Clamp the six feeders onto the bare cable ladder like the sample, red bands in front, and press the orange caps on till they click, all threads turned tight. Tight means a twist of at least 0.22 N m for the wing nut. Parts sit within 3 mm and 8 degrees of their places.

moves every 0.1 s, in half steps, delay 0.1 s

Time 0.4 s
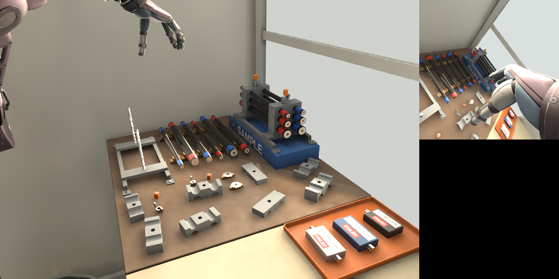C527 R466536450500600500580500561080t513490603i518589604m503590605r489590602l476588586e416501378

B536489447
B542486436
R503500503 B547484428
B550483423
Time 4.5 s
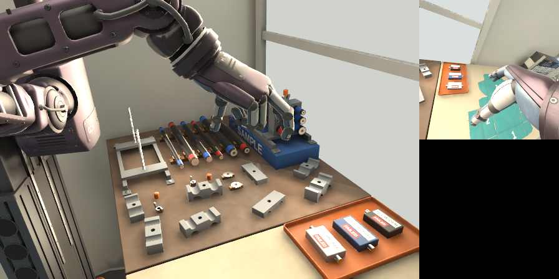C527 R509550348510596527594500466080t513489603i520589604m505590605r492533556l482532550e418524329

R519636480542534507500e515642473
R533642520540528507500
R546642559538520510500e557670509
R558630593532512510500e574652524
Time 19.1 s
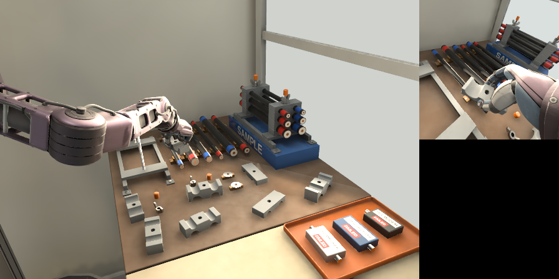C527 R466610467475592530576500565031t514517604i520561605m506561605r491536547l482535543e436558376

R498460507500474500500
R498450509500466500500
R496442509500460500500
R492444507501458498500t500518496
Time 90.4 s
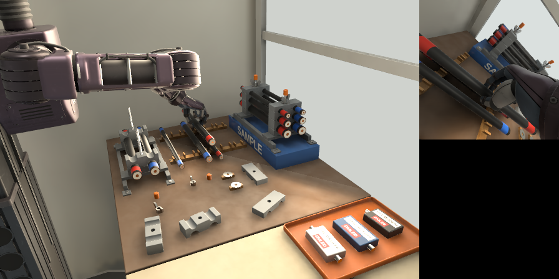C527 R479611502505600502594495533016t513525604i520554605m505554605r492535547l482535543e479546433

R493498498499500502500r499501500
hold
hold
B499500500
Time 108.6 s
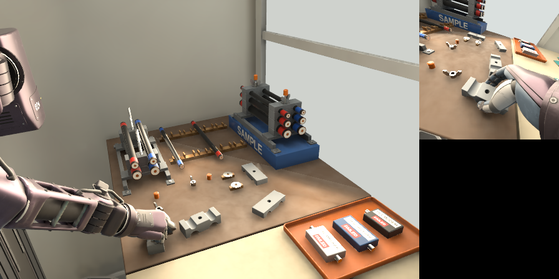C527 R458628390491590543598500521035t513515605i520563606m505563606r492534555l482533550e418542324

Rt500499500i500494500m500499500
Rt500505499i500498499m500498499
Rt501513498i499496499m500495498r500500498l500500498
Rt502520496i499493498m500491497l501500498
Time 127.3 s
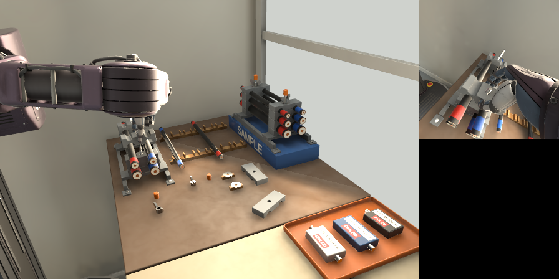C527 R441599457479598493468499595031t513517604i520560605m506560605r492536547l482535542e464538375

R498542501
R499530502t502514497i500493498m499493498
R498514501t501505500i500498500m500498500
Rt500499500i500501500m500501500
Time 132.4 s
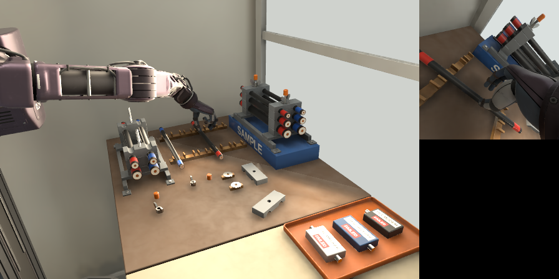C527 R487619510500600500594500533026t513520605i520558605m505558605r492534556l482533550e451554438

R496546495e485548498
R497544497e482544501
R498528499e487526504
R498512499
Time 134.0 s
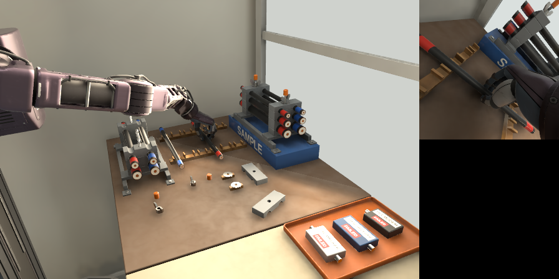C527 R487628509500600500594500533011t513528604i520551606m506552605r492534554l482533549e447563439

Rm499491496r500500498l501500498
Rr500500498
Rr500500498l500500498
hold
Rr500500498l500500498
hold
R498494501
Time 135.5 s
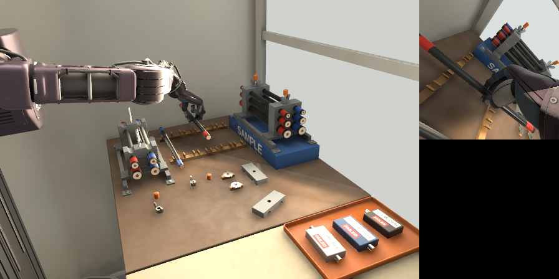C527 R476605504496600499594504533010t512529604i520551605m505551605r491535547l482535542e457552429

R407428452495500512500
R404436449493500512500
R400442448494500514500e493378492
R399450446494500514500e481364499
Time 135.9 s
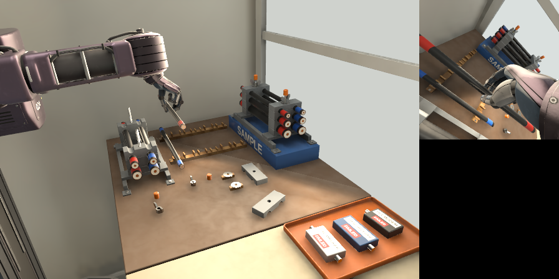C527 R458592494489599497593512533010t512529604i520551605m505551605r491536547l482535542e461535424

R395460445494500514500e471378502
R392470444492500517500e462394507
R395492445492502517500e464422512
R402516449494502514500e476464519
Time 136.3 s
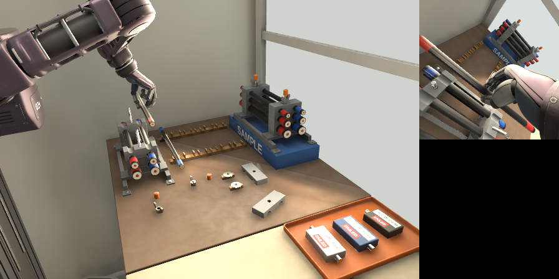C527 R438585484480598493592522533010t512529604i520551605m505551605r491536547l482535542e456511424

R431556464495500510500e501532525
R463584481e521588523
R488584493e523596516
R496562499e517576508
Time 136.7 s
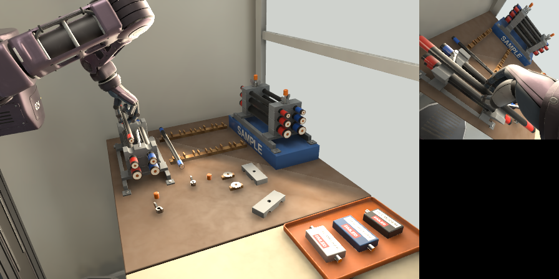C527 R426596477474596491591527532010t512529604i520551605m505551605r491536547l482535542e455513428

R496532501e507542504
hold
hold
hold
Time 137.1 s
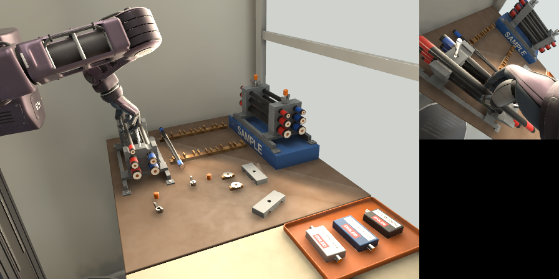C527 R426602477474596491591528532010t512529604i520551605m505551605r491536547l482535542e458524429

R500508500500502500500
R501514502
R499520502502502501500
R499518502t501515495i499492497m500493497e505526496
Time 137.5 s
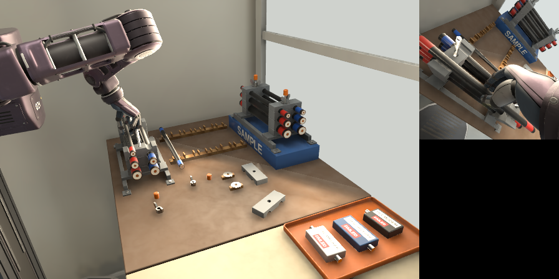C527 R426604477474596491591528531010t512529604i520551605m505551605r491536547l482535542e458525429

R498512501t500505499i500497499m500498499e507522494
Rt500499500i500501500m500501500
Rt500497500i500503500m500503500
Rt500496500i500505500m500505500
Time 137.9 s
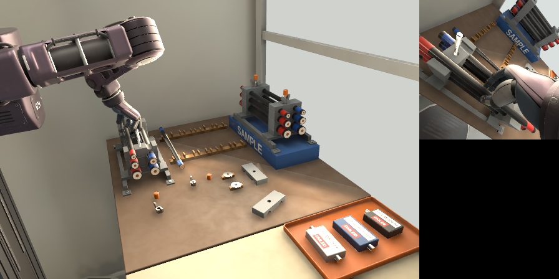C527 R426606478473596492591528531012t512527605i520552605m506552605r491536547l482535542e458528429

Rt500494500i500506500m500506500r500500503l500499503
Ri500504500m500503500r500499503
Rt500497500r500499506l501498505
Rr500500504l500499502
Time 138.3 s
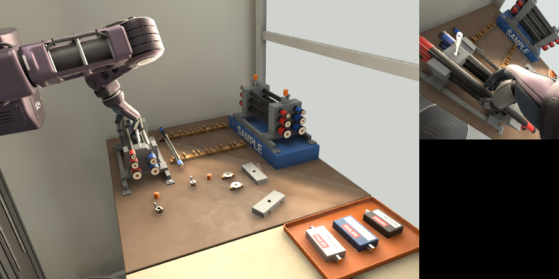C527 R426606478473596492591528531024t512521605i520558605m506558605r491535550l482534545e458528429

Rr500500503
Rr500500502l500500501
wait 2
Rr500500501l500500501
Rl500500501
R498500499l500500501
Rr500499501l501500501
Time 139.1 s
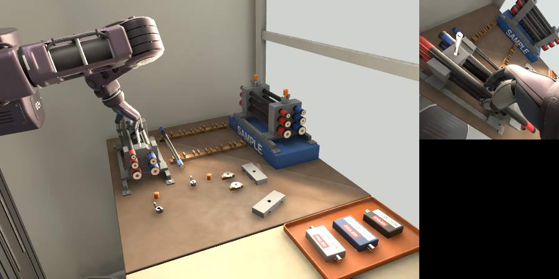C527 R426606478473596492591528531025t512521605i520558605m506558605r492534555l482533548e458528429

hold
Rl501500501
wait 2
R500480500e494472502
R503462503499500498500m500501500e492446500
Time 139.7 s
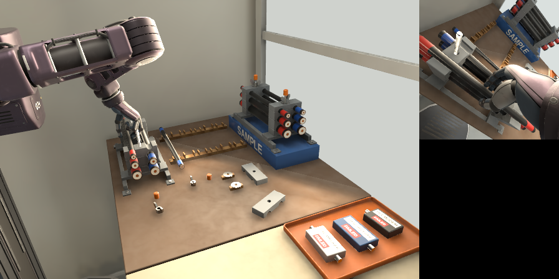C527 R426606477473596492591528531025t512521605i520558605m506558605r492534556l482533550e458528428

R522448519499500496500e489440499
R544454535500500494500e491450496
R569480553502500493500e496482499
R582514560504498491500e507536502
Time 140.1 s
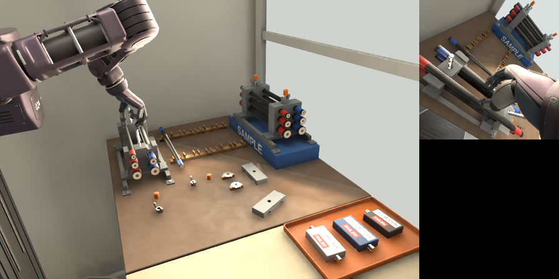C527 R432597482476597492592525531025t512521605i520558605m506558605r492534556l482533550e457518428

R582550560504498491500e515584502
R576572555504500491500e511608509
R565582546504500491500
R555580540502500491500e497618503
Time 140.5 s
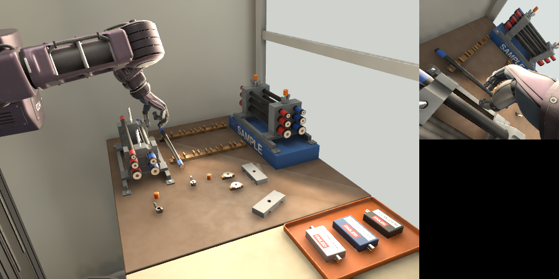C527 R448606493481598494593520532025t512521605i520558605m506559605r492534556l482533550e458530429

R540566530502500493500e494606500
R526550519e492588494
R513526511
R503510503501500498500
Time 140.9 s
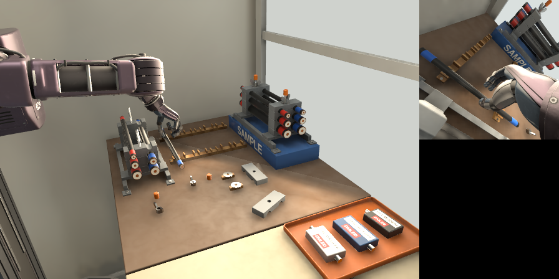C527 R456618498484599494593517533025t512521605i520558605m506559605r492534556l482533550e457548430

R498502501
hold
hold
R496518501e496524495
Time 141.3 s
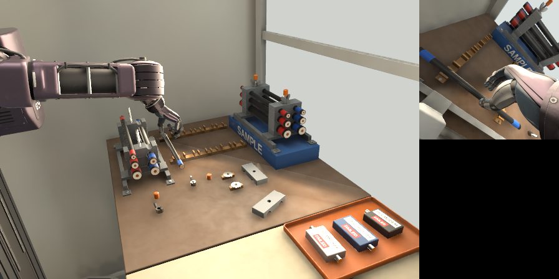C527 R456619498485599495593516533025t512521605i520558605m506559605r492534556l482533550e457551430

R496538501e491546492
R498550501e486560494
R500546500e486554494
R498530501e490536495
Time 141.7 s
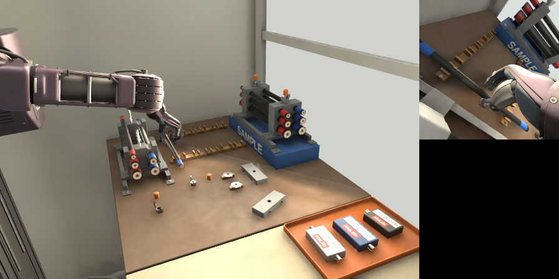C527 R456625499485599495593516533025t512521605i520558605m506559605r492534556l482533550e455557429

R498512501501498498500
hold
Rt500506500i500496500m500496500
hold
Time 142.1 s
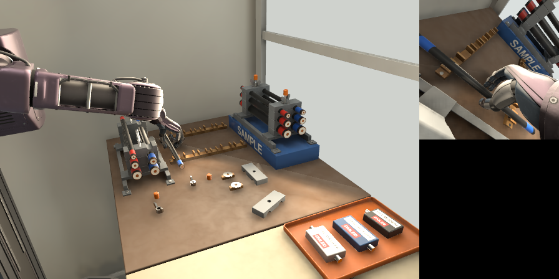C527 R456628499486599495593515533025t512521605i520558605m506558605r492534556l482533550e454562428

Ri500495500m500496500
Rt500505500i500495500m500496500
Rt501500500i500495500m500496500
Ri500495500m500495500
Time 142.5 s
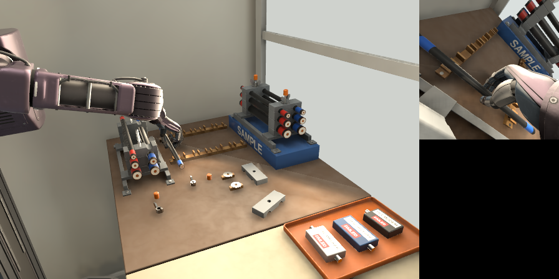C527 R456628499486599495593515533014t512526605i520552605m506553605r492534556l482533550e454562428

R498500501i499500500m500495500
Rm500495500
Rt500507498i499497499m500499499
Rt501515496i499492498m499496497r500500498l500500499
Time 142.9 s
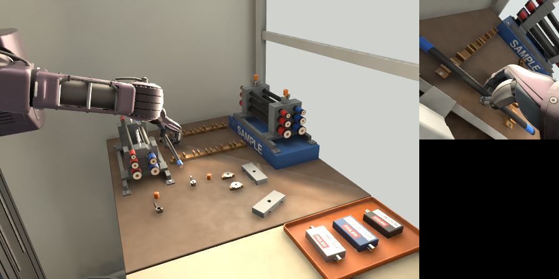C527 R456628499486599495593515533014t513524605i520551606m506550606r492534556l482533550e454562428

Rt502522492i499489496m499492495l500500498
Rt502522492i499489496m499490495r500500497
Ri498489496l501500498
Rr500500498l501500498
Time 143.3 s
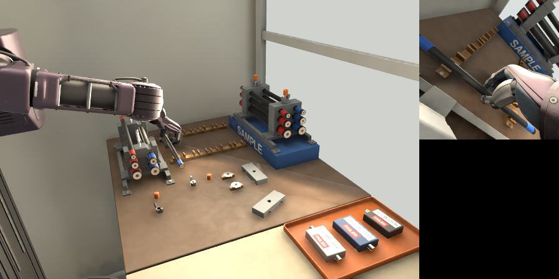C527 R456628499486599495593515533010t513527604i520549605m505550605r492533553l482533548e454562428

Rr500500498
Rr500500498l500500498
hold
Rr500500498l500500498
R498490501
R498474501
R498448499r500501498l500501499e515452502
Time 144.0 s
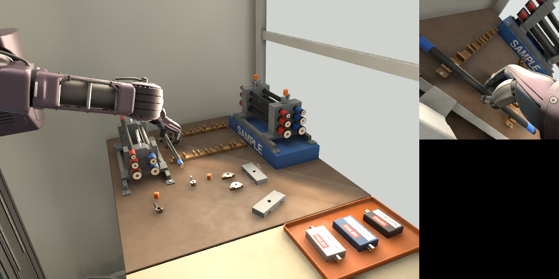C527 R456628499486599495593515533010t512527604i519549605m505550605r492533550l482533544e454562428

R498424499e521418507
R490406493499500502500e521392508
R475402480497500505500e517382501
R460410462496500509500
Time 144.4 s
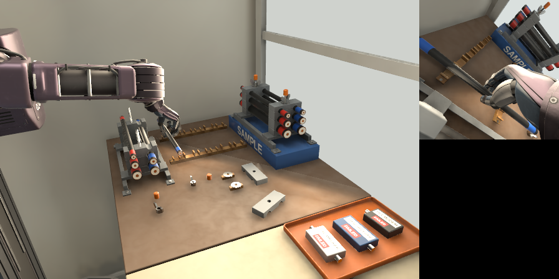C527 R455615498486599495593515533010t512527604i519549605m505550605r492534548l482534544e458549429

R445424445495500512500
R437446435496500514500e497380484
R437468435496502514500e488376495
R450490448495502510500e487418499
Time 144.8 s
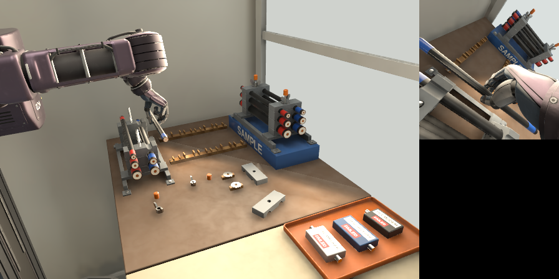C527 R446600489479598494592522534010t512527604i519549605m505550605r492534548l482534543e460530425

R464514471496500507500
R486524487497500505500
hold
R498506501
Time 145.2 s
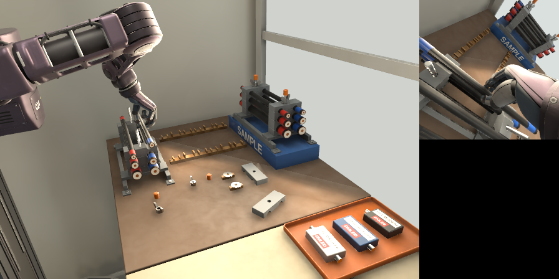C527 R439601482474596492591527532010t512527604i519549605m505550605r492534548l482534543e459522425

hold
hold
R498506501502500499500
R499512502
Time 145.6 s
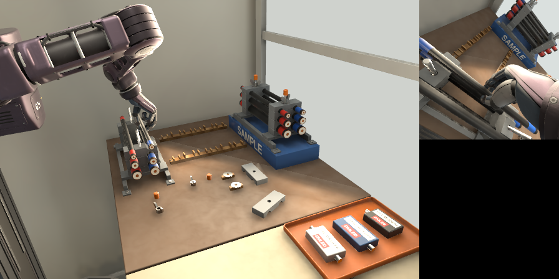C527 R439602482473596491591528532010t512527604i519549605m505550605r492534548l482534543e459522425

R499518502
R499516502502500499500t502515495i499491497m500493497r500501499
R498510501t501505499i500497499m500498499r500501500
Rt500499500i500501500m500501500r500499500
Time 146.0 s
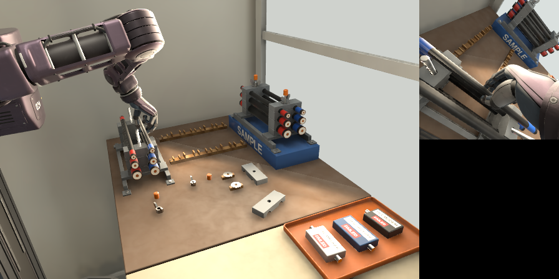C527 R439605482474596492591527532010t512527604i519549605m505550605r492534548l482534543e459525426

Rt500497500i500503500m500503500r500499500
R498500501t500496500i500505500m500505500
Rt500495500i500508500m500507500r500500503l500499502
Rt500497500i500506500m500505500r500499503l500499504
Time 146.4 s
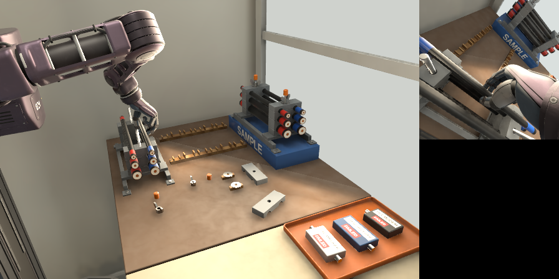C527 R439606482474596493591527532016t512524605i520553605m506553605r492534548l482534543e459525425

Ri500503500r500500506
hold
Rl500500501
Rl500500501
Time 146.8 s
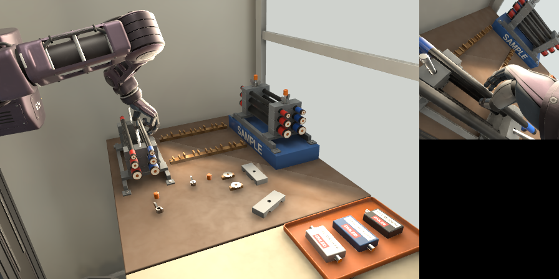C527 R439606482474596493591527532024t512521605i520558606m506558605r492533552l482533547e459525425

Rr500500501l500500503
hold
hold
R500480500500502500500
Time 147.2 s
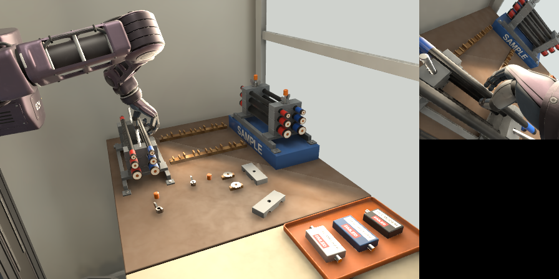C527 R439606482474596493591527532025t512521605i520558606m506558605r492534555l482533550e459525425

R507462494502504499500t500494500i500505500m500506501
R528450475503512497500t500489500i500511500m500511501
R552454456505520496500m500510500e513462438
R576470438508528493500i500506500e518472418
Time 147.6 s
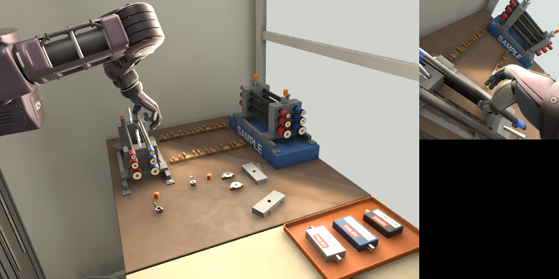C527 R442599479475597496592526528039t512514605i520565606m506565606r492534555l482533550e460521422

R586488429510534493500e518488411
R591502426510536491500e518504410
R593508425508536491500e512508413
R591512426508536491500e509512414
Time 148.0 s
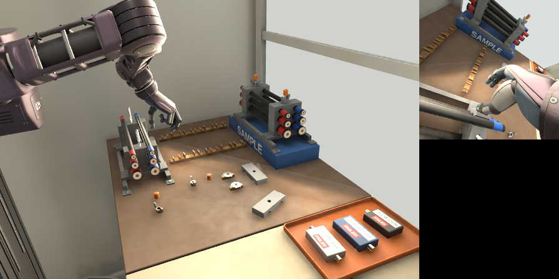C527 R457596468478597506597521511046t512510605i520569606m506569605r492534555l482533550e464518405

R589514426508536491500e504516422
R589518426507536490500e502520427
R590520428507534490500e498520436
R590524428507534488500e497524438
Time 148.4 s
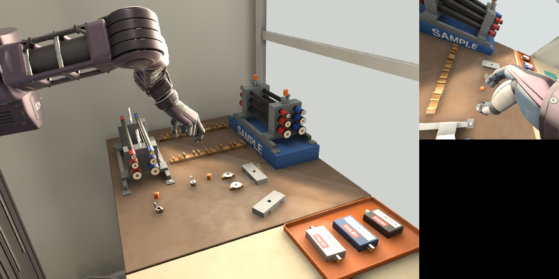C527 R478600452488598517598515486046t512510605i520569606m506569605r492534555l482533550e465521390

R588526429507534488500e496526451
R588532429507536488500e496528457
R586534431507534488500e496532464
R586536431505534488500e495550462
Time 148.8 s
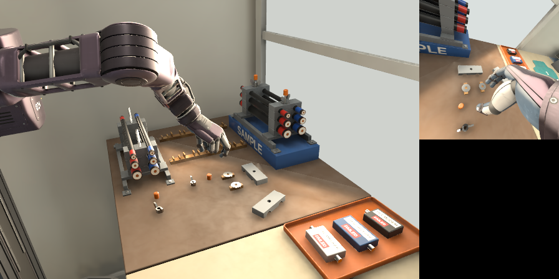C527 R496605438500597523593509464046t512510605i520569606m506569605r492534555l482533550e464526379

R584538432505534488500e497558468
R584542432505534488500e498550480
R582544432504534486500
R578546438502532487500e497558497
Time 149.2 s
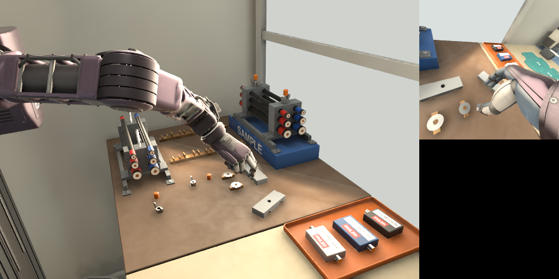C527 R513613424512596526583504444046t512510605i520569606m506569605r492534555l482533550e463535374

R573538443503530489500e496554499
R556532455504522491500e497536505
R539520470502516493500e501524512
R519510486e500512506
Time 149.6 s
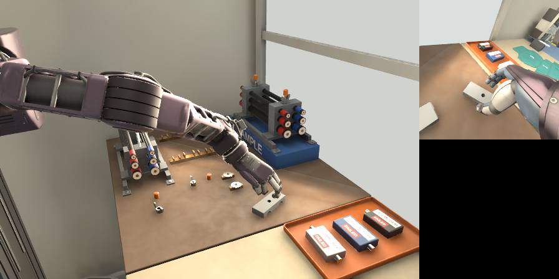C527 R527621414523594525572501431046t512510605i520569606m506569605r492534555l482533550e463544374

Re501506504
hold
hold
hold
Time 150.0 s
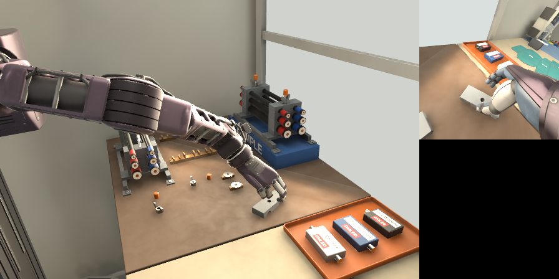C527 R529622413524594524570500429046t512510605i520569606m506569605r492534555l482533550e463546375

hold
hold
R497498503
R497496503
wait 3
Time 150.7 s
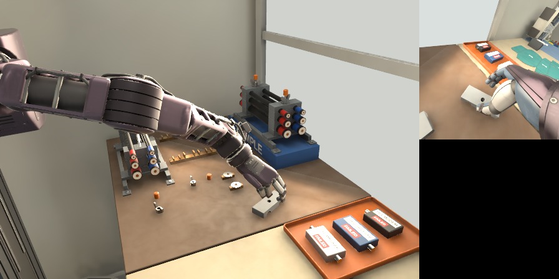C527 R528621413524594524570500429046t512510605i520569606m506569605r492534555l482533550e463546375

R498516501
R496534499
R496544499
R496540501501500498500
R498524501
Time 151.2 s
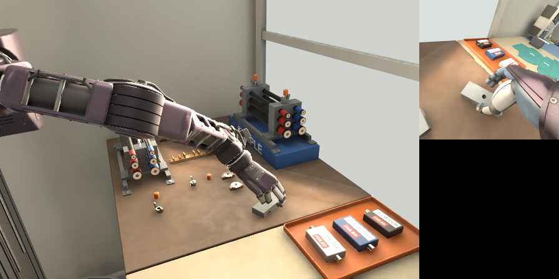C527 R528627413524594524570500429046t512510605i520569606m506569605r492534555l482533550e463549376

R498510501
hold
Rt500506500i500495500m500495500
hold
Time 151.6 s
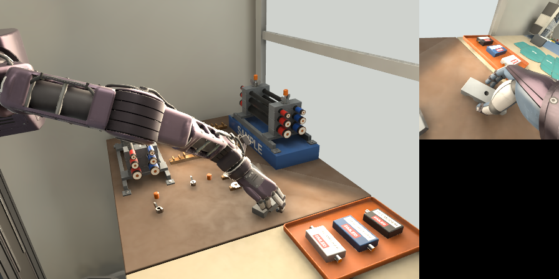C527 R528630413525594524570500429046t512510605i520568606m506569605r492534555l482533550e463552377

Ri500495500m500495500
Rt500504500i500494500m500495500
Rt500504500i500494500m500495500
Rt500501500i500494500m500495500
